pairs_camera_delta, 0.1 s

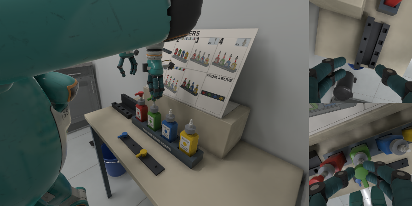R -1 -33 592, 0 90 44, 40 40 -82, 14, tips 0 -17 145, 12 12 146, -12 16 146. L -151 -171 815, 1 90 44, -59 36 -72, 50, tips 0 34 145, 12 -33 146, -12 -33 147. Base. Camera 427, 0 -90 -44

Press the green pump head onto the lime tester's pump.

R: position x=+0 y=+4 z=+2 rotation rx=-0.1 ry=+0.1 rz=+0.2 grip=-14 thumb thumb_x=+0 thumb_y=+15 thumb_z=-7 index index_x=+0 index_y=-12 index_z=-5 middle middle_x=+0 middle_y=-13 middle_z=-5 | L: grip=+1 thumb thumb_x=+0 thumb_y=+1 thumb_z=+0 index index_x=+0 index_y=+0 index_z=+0 middle middle_x=+0 middle_y=-1 middle_z=+0 | base forward=+0 left=+0 turn_left=+0.0
